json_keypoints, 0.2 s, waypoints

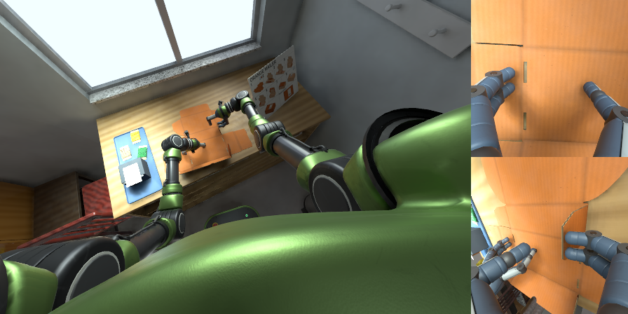R 667 -60 858, 2 53 -84, 8 -84 -53, 43, tips 0 -33 129, 12 27 130, -12 27 130. L 575 95 800, 30 4 -95, 2 -100 -3, 97, tips 0 58 145, 12 -55 147, -12 -57 146. Base. Camera 90 -18 1646, 39 -12 -91, -29 -96 0
{"right": {"points": [664.9, -124.5, 959.0, 664.5, -33.9, 874.3, 669.4, -86.7, 840.9], "thumb": [0.0, -32.8, 129.5], "index": [11.5, 27.2, 130.1], "middle": [-11.5, 26.8, 129.6]}, "left": {"points": [539.3, 90.0, 914.6, 576.6, 36.6, 798.2, 573.7, 153.1, 802.3], "thumb": [0.0, 57.6, 144.6], "index": [11.5, -55.3, 147.1], "middle": [-11.5, -57.0, 145.8]}, "base": [0.0, 0.0, 0.000]}

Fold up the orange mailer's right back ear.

{"right": {"points": [655.5, -99.4, 950.7, 662.3, -17.1, 857.4, 669.3, -77.3, 828.9], "thumb": [0.0, -32.6, 129.8], "index": [11.5, 31.5, 130.8], "middle": [-11.5, 31.8, 131.7]}, "left": {"points": [537.4, 89.4, 905.1, 573.2, 38.8, 787.3, 571.4, 153.8, 793.7], "thumb": [0.0, 55.9, 146.1], "index": [11.5, -55.7, 147.0], "middle": [-11.5, -54.9, 147.2]}, "base": [0.0, -0.2, 0.000]}
